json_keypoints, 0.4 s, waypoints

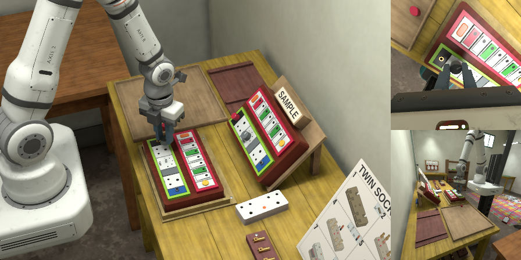R 397 118 94, 0 1 -100, 67 -74 -1, 22. Base. Camera 177 -1162 1225, 18 74 -65, 96 -28 -6
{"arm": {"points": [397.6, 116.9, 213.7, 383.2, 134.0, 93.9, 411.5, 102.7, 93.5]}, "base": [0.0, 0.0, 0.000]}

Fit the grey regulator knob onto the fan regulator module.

{"arm": {"points": [384.9, 64.5, 211.3, 375.6, 69.2, 91.4, 393.9, 61.1, 91.3]}, "base": [0.1, 0.0, 0.000]}
